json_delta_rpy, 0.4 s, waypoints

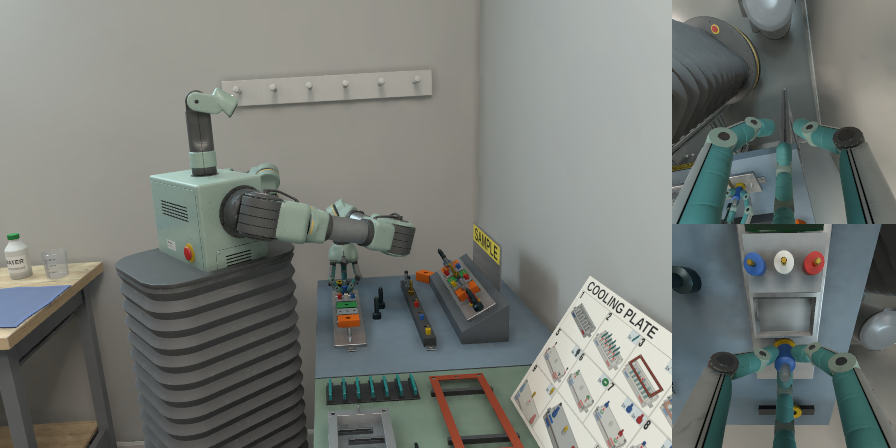R 439 -31 890, 1 0 -100, -35 94 0, 15, tips 0 -15 145, 14 9 145, -13 8 145. L 378 262 984, 0 0 -100, 39 92 0, 23, tips 0 20 147, 17 -10 147, -17 -10 146. Base. Camera -592 -1238 1502, 62 74 -25, 76 -65 -6

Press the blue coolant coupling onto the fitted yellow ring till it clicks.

{"right": {"position": {"x": 0.0, "y": 0.0, "z": -18.0}, "rotation": {"roll": 0.1, "pitch": 0.6, "yaw": 0.0}, "grip": 0.17, "thumb": {"thumb_x": 0.0, "thumb_y": 27.4, "thumb_z": -18.3}, "index": {"index_x": -33.7, "index_y": -20.3, "index_z": -27.8}, "middle": {"middle_x": 33.7, "middle_y": -21.3, "middle_z": -29.8}}, "left": {"position": {"x": 0.7, "y": -0.8, "z": -0.1}, "rotation": {"roll": 0.1, "pitch": 0.0, "yaw": -0.7}, "grip": 0.17, "thumb": {"thumb_x": 0.0, "thumb_y": -0.4, "thumb_z": -0.7}, "index": {"index_x": 0.5, "index_y": 0.1, "index_z": 0.6}, "middle": {"middle_x": -0.7, "middle_y": -0.8, "middle_z": 0.5}}, "base": {"forward": 0.0, "left": 0.1, "turn_left": 0.0}}
